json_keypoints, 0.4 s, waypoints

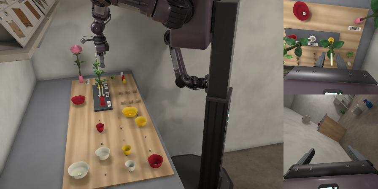R -102 -291 833, -82 -55 -18, -21 57 -79, 110. L 521 104 1038, 0 0 -100, 57 -82 0, 35. Base. Camera -244 1259 1552, 37 -81 -46, -92 -40 -4
{"right": {"points": [-3.5, -225.3, 853.7, -88.0, -328.1, 883.9, -115.7, -253.4, 781.1]}, "left": {"points": [521.4, 103.9, 1158.4, 537.1, 81.0, 1038.4, 505.4, 126.3, 1038.3]}, "base": [0.0, 0.0, 0.000]}

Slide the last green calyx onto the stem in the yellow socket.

{"right": {"points": [-3.4, -225.3, 853.6, -87.9, -328.0, 884.0, -115.5, -253.5, 781.1]}, "left": {"points": [521.5, 102.6, 1184.1, 544.5, 69.4, 1064.2, 498.5, 135.2, 1064.1]}, "base": [-0.1, 0.2, 0.000]}
